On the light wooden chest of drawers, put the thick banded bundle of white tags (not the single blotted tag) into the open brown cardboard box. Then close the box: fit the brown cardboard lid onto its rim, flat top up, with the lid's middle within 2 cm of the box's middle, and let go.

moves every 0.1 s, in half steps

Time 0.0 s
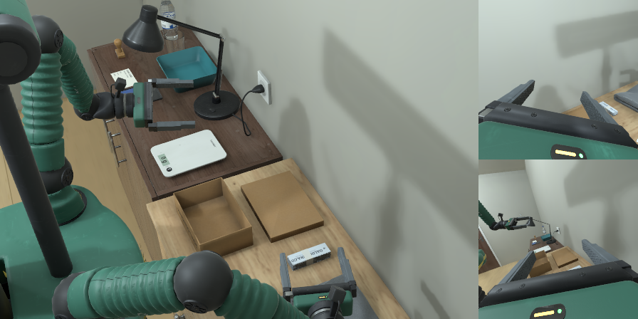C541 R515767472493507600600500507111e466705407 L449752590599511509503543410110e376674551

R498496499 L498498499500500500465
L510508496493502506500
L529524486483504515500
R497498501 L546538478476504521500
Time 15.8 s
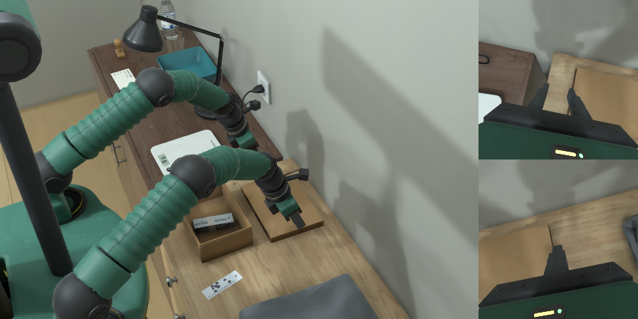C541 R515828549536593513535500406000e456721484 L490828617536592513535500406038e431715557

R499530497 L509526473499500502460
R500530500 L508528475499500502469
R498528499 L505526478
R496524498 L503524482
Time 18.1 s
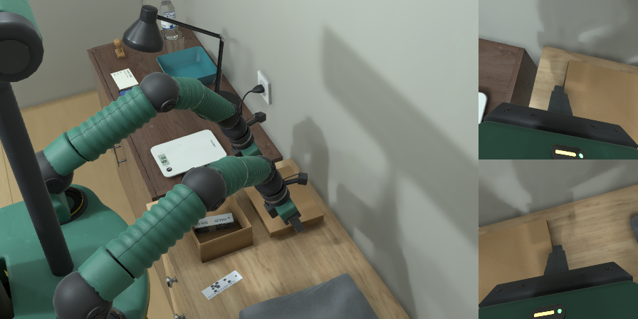C541 R514831551536592512534499406000e460728483 L492831609535593514535501406000e433716553

R465408495502498501500 L470410479498500499500
R443414487 L447416472
R423430482502498501500 L427434466498500499500
R410452476 L413456460498500499500
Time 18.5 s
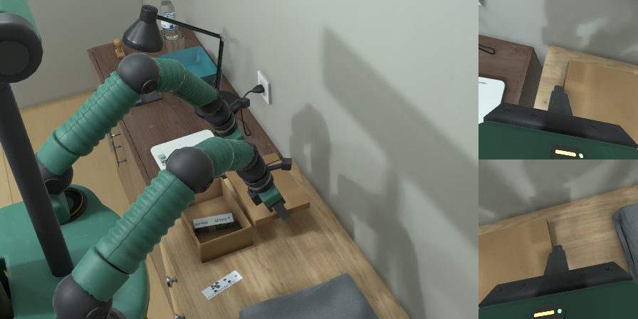C541 R503816547537592513535499406000e456710478 L480815605536592515536501407000e425699549

R402472475501496503500 L405474457497498501500
R398486474 L401488457
R400494474 L403496456
R407498475502498501500 L409500459496500500500
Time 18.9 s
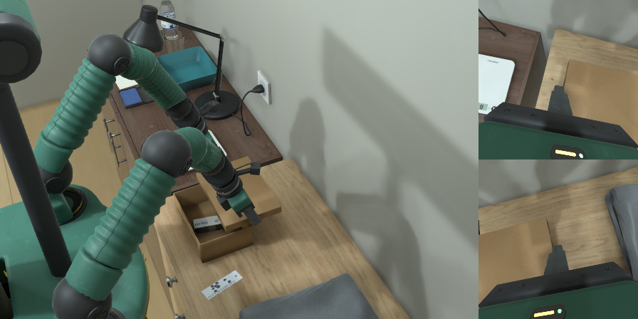C541 R483814541536592513536499407000e447698476 L460813598535592516538502407000e411687550

R414500478 L416504462
R423502482501498503500 L428506464497500501500e458482513
R437504485e486490498 L442508468e470488509
R454508490e498498499 L459512473
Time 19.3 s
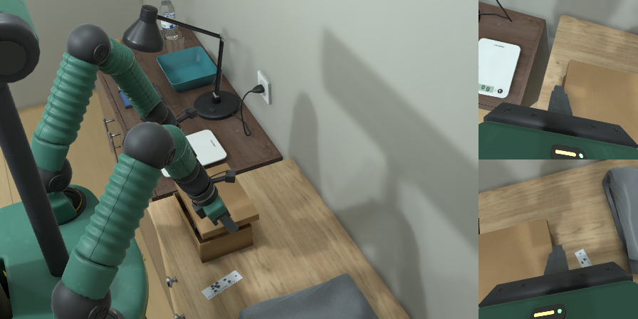C541 R470815536536592513537499407000e440693476 L446814594535592516539502408000e401682553

R470510494e503504503 L474516479
R481506499e503504503 L489512485
R490500503
L501500487
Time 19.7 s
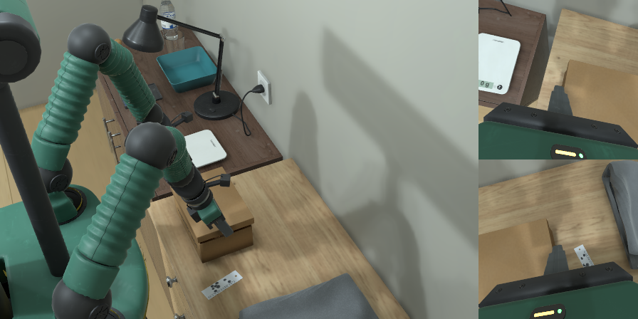C541 R467816535536593513537499407000e440693476 L443816593534593516538501408000e401682554

hold
hold
R494500504 L502502490
R494504504 L502506490
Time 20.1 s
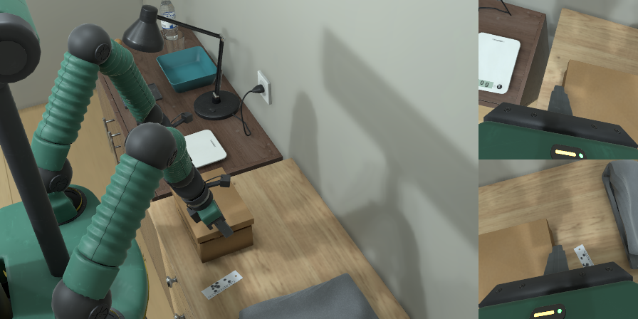C541 R467817535535593513537499407000e441693476 L443817593534593516539501408000e401682554

R496506505 L502510490
R496508505 L502512490
R496512505 L503514488
R494514504e510514508 L503516488
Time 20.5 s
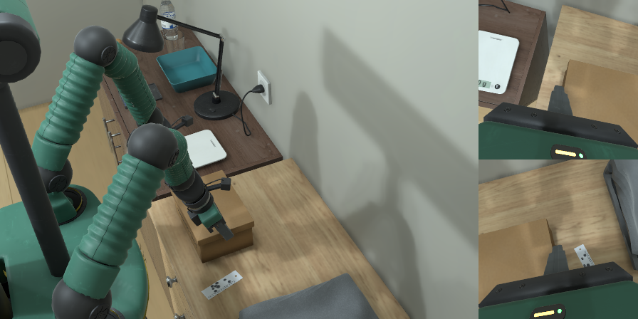C541 R467820535535593513537499407000e441695477 L443820593534593516539501408000e404684555

R496516505 L503518488
R496516505 L503518488
R495514507 L502516490
R495508507 L502512490
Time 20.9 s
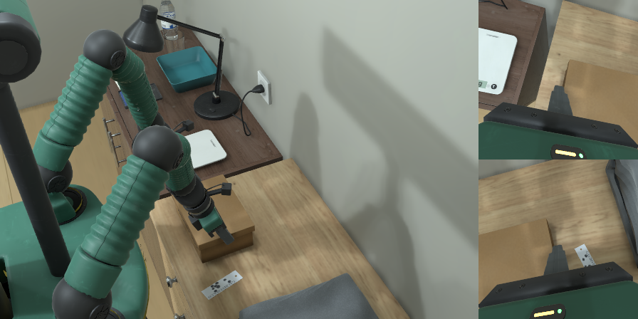C541 R467824535535593513537499407000e442698479 L443824593534593516539501408000e408687555

R493502506
hold
R493500506
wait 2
R497500497 L499502497
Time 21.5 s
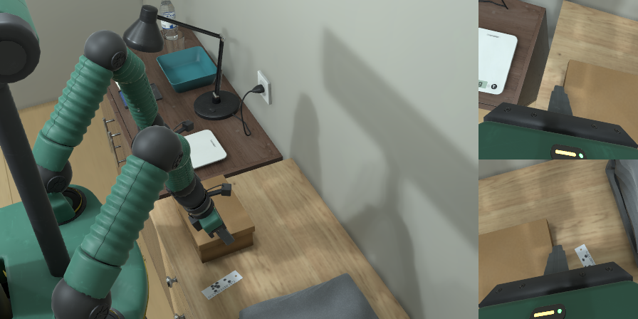C541 R467824535536593513537499407000e442698479 L443824593534593516539501408000e409688555

R502496486 L494498509
R507480477 L491482516
R511460474 L489460521
R505442476 L489440517
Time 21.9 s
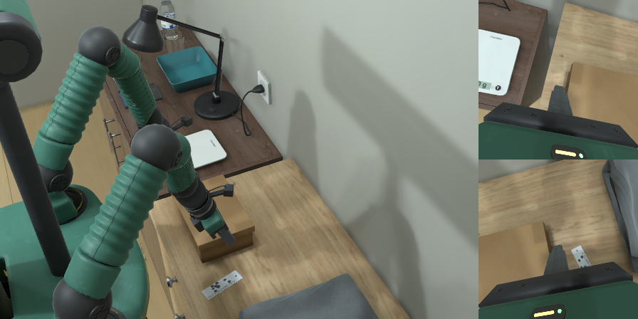C541 R469820532535593514537500407000e442694475 L442821596535593515538500408000e403686557

R504436480 L491434511
R501456487 L494454504
hold
R503498499
